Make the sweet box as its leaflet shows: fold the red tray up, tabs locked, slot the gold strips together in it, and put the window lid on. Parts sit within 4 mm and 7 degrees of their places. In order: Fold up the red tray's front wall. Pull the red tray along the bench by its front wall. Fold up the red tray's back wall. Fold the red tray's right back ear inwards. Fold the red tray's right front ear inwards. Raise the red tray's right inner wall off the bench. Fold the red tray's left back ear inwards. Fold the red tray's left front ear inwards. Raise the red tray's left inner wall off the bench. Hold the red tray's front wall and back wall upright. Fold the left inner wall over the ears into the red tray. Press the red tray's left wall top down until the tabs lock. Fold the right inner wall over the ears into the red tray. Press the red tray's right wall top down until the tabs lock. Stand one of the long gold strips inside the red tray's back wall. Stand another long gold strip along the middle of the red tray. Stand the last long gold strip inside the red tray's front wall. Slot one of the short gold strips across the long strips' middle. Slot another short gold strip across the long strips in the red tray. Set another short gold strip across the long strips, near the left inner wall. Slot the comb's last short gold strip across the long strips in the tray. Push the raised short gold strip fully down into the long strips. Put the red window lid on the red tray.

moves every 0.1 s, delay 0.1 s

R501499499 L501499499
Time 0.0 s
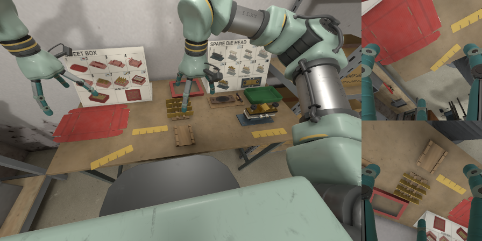C553 R511574337500600500401500483142t500418647i571541647m429541647e579530329 L402572331500600500598500517142t500582647i571459647m429459647e370529270 E490553

hold
R500499498500499501500
R498500495499497502500
R496501492498494503500e501501500
R494502489496491504500e500500500
R491503486495489505500e500500500
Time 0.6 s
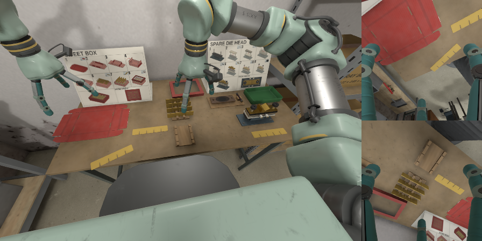C553 R510574335498600498402498479142t500418647i571541647m429541647e580530329 L402572331500600500598500517142t500582647i571459647m429459647e370529270 E490553

R488503482493487507500e499503501
R485504478492485509500e500505501
R483503474491483511500e500505501
R481502470490481513500e501505501
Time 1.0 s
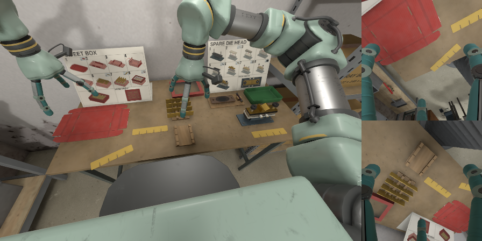C553 R506576330491599490407488465142t500418647i571541647m429541647e580531330 L402572331500600500598500517142t500582647i571459647m429459647e370529270 E490553

R479500466488480516500e500506501
R477498462487480518500e502507501
R476495458485481520500e501508501
R475491455484482522500e503505500
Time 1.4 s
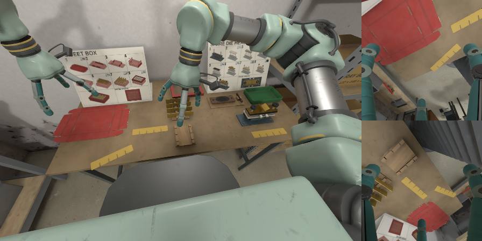C553 R498576319479594474420468449142t500418647i571541647m429541647e580532330 L402572331500600500598500517142t500582647i571459647m429459647e370529270 E490553

R473486453483483525500e503506500
R472480452482485527500e503506500
R472474453481488528500e502510501
R472469455480491529500e501510501
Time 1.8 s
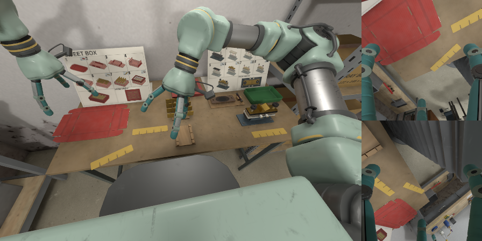C553 R488571303462579452443439444142t500418647i571541647m429541647e581534330 L402572331500600500598500517142t500582647i571459647m429459647e370529270 E490553

R472464459480495529500e503511501
R472461465479499530500e503508500
R473458472479503529500e503509500
R473457481479507527500e503509500
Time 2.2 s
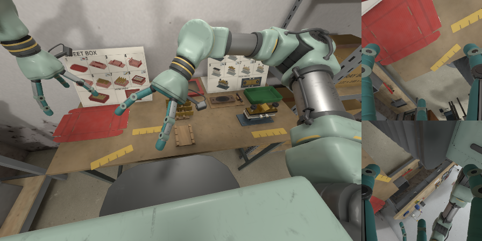C553 R480561291447555436467417456142t500418647i571541647m429541647e581535330 L402572331500600500598500517142t500582647i571459647m429459647e370529270 E490553

R474457490479511524500e503512501
R474460498480515521500e504512501
R475465507481519518500e502510500
R477473515482521514500e503511500
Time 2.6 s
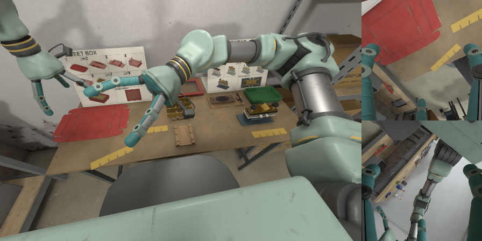C553 R469546286427519434491402482142t500418647i571541647m429541647e582538330 L402572332500600500598500517142t500582647i571459647m429459647e370529270 E490553

R478482522483523510500e502510500
R481490527485524506500e503510500
R483500530487525501500
R487510531488525497500
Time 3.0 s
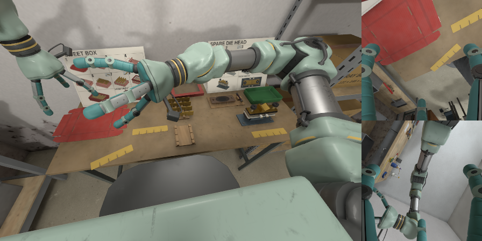C553 R461539294412499453500400501142t500418647i571541647m429541647e583540330 L402572332500600500598500517142t500582647i571459647m429459647e371529270 E490553

R490518531490524493500
R494525529491523490500e504508500
R498530527493521487500e501504499
R502536522494519485500e501506499
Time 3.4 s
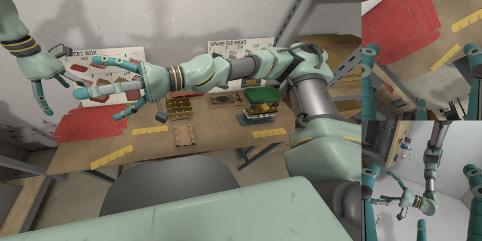C553 R457545305402502478495401513142t500418647i571541647m429541647e584543330 L402572331500600500598500517142t500582647i571459647m429459647e370529270 E490553

R505539518496516483500e503506500
R508540514497513482500e503504500
R510538511497511482500e502501500
R512538507498509482500e502501500
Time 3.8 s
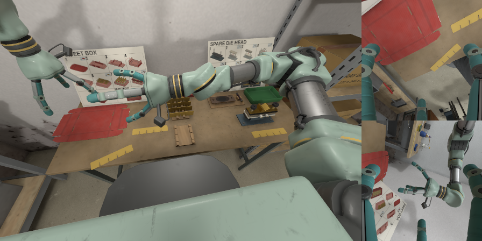C553 R458559312402520495479404520142t500418647i571541647m429541647e584546330 L402573332500600500598500517142t500582647i571459647m429459647e370529270 E490553

R513536503498507484500e501502499
R513531501499505485500e502502500
R513527500499504487500e502502500
R512521499499503488500e500499500 Le501496503
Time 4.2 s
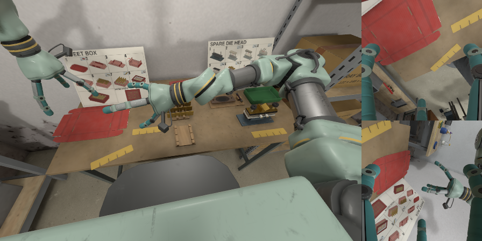C553 R462570314407537502464410525142t500418647i571541647m429541647e585545330 L402571331500600500599500517142t500582647i571459647m429459647e371528270 E490553

R510517498500502490500
R508514497500501493500
R505508498500501496500
L501497499
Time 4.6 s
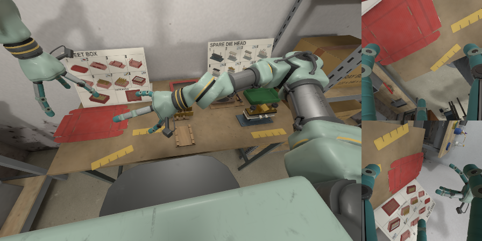C553 R465578314412547504456414526142t500418647i571541647m429541647e585547330 L402573332500600500598500517142t500582647i571459647m429459647e370529270 E490553

R502500499500500499500
hold
hold
hold
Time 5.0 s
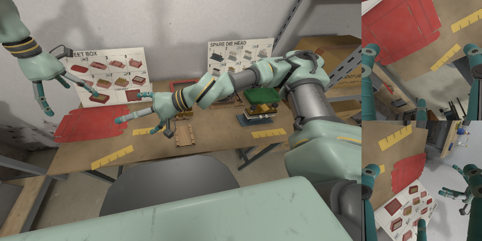C553 R466579314412548504455415526142t500418647i571541647m429541647e585546330 L402573331500600500598500517142t500582647i571459647m429459647e370529270 E490553

hold
hold
R501498498
hold
R502498497
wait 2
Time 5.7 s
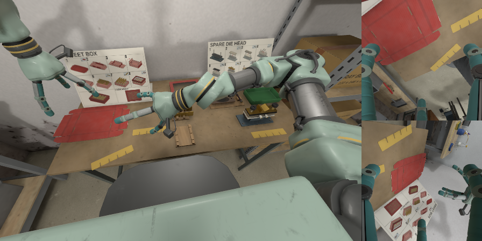C553 R466578314412548504455415526142t500418647i571541647m429541647e585546330 L402573332500600500598500517142t500582647i571459647m429459647e370529270 E490553

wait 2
L502499499
L504498500501500499500
L507498501501499498500
L511497503502499496500
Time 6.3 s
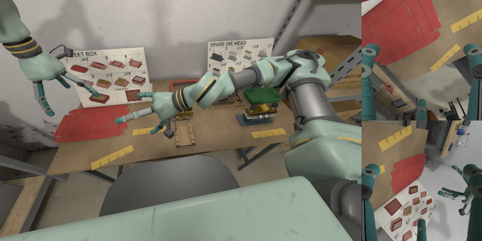C553 R466578314412548504455415526142t500418647i571541647m429541647e585546330 L403573332501600500598499517142t500582647i571459647m429459647e370530271 E490553

L515496504502498495500e504498504
L519495506503498493500e504497504
L524494508504497491500e505495505
L528492509504496488500e504496504
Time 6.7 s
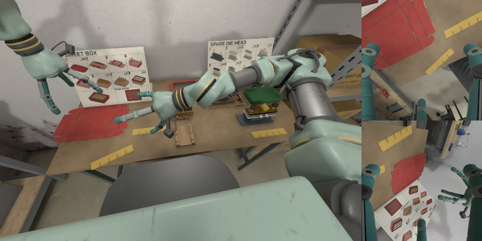C553 R466577314412548504455415526142t500418647i571541647m429541647e585545330 L408571334508600503598492520142t500582647i571459647m429459647e371528271 E490553

L533490510504494486500e505496506
L537487511504493484500e505496506
L542485511504492481500e506496508
L547481512503490479500e506495507
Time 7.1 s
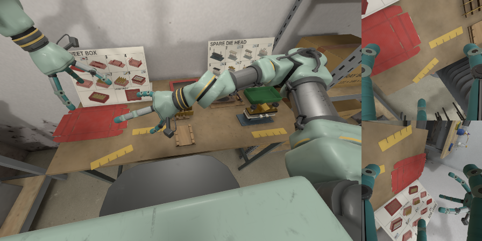C553 R466577314412548504455415526142t500418647i571541647m429541647e585545330 L420567338524597509593475526142t500582647i571459647m429459647e372526273 E490553

L551477512502488476500e506495507
L554472513501487473500e507494508
L556466513499485470500e506494506
L558460513497483468500e507493507
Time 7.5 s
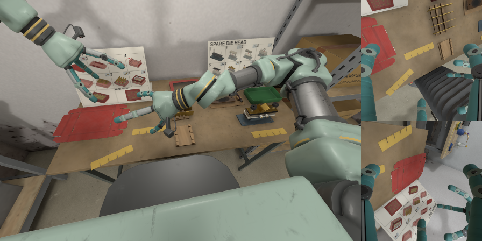C553 R466577314412548504455415526142t500418647i571541647m429541647e585545330 L437559343548586515578450537142t500582647i571459647m429459647e374524274 E490553

L558454513494482466500e508493508
L557448514491480464500e508493508
L554442515488479461500e508493507
L549437516485478459500e508493507
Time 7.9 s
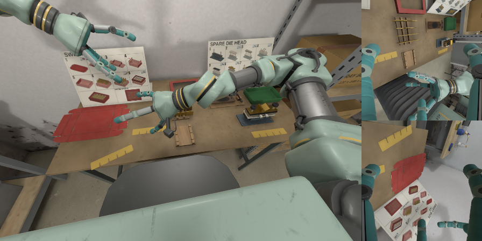C553 R466577314412548504455415526142t500418647i571541647m429541647e585545330 L456543348574564522544430556142t500582647i571459647m429459647e377521276 E490553

L543433518482477458500e508493507
R500498499 L536431521479477457500e508493507
L529430524476477456500e509493508
L521432526474477455500e509493507
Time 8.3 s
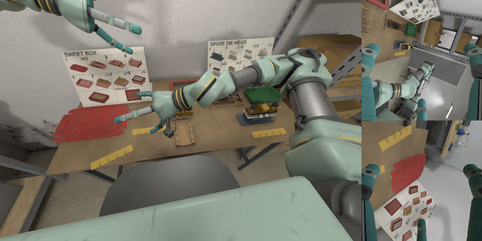C553 R466577314412548504455415526142t500418647i571541647m429541647e585545330 L469521355589531533494436577142t500582647i571459647m429459647e379518278 E490553

L512435529471478454500e509494507
L505439531469478454500e509493507
L497445534468479455500e509493507
L490453535467480456500
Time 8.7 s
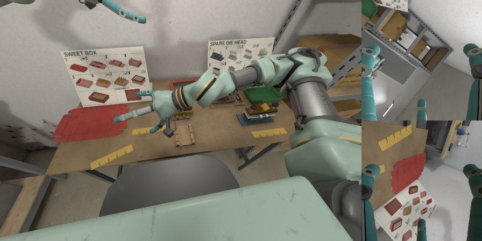C553 R466577314412548504455415526142t500418647i571541647m429541647e585545330 L472500366587499550451479585142t500582647i571459647m429459647e382515279 E490553

L485461535467481457500
L481469534467481458500
L478478533468481459500
L476486531469482461500
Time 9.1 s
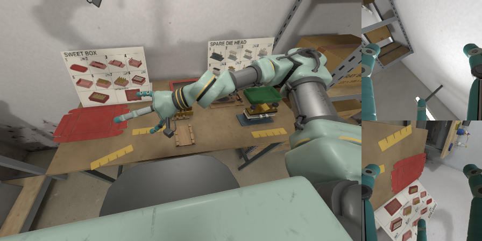C553 R466577314412548504455415526142t500418647i571541647m429541647e585545330 L466488378569484570438536569142t500582647i571459647m429459647e384512280 E490553

L475494529470483463500
L475500525471483465500
L475506522473484467500
L478510518474484470500
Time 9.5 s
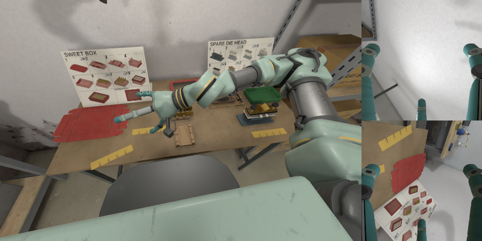C553 R466577314412548504455415526142t500418647i571541647m429541647e585545330 L457488388548486587451578539142t500582647i571459647m429459647e387509281 E490553

L480513514476485473500e508497506
L482515511478486476500e507497505
L483516508481487479500e506498505
L486516505483488481500
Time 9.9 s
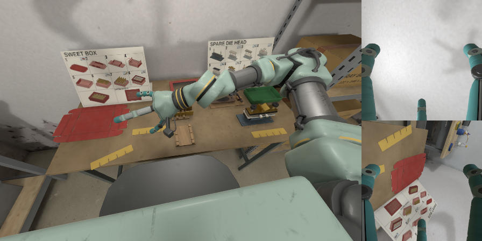C553 R466577314412548504455415526142t500418647i571541647m429541647e585545330 L449493393531498595473596510142t500582647i571459647m429459647e388508282 E490553

L488514503486490484500
L491513501488491487500
L493511500490493490500
L495508499492494492500
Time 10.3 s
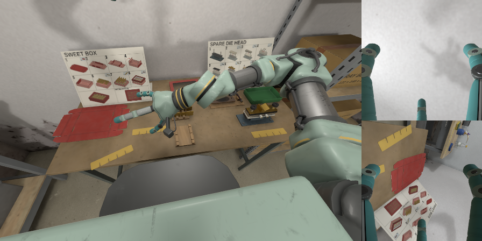C553 R466577314412548504455415526142t500418647i571541647m429541647e585545330 L446498394521508597489599494142t500582647i571459647m429459647e390506282 E490553

L497505499494496495500
L498502499497498497500
hold
L500499498
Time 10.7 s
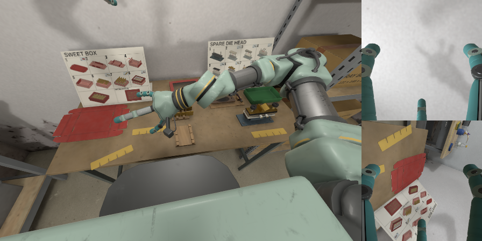C553 R466577314412548504455415526142t500418647i571541647m429541647e585545330 L444500394519512597494599489142t500582647i571459647m429459647e390506282 E490553

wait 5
L501498498
L501497497
hold
hold
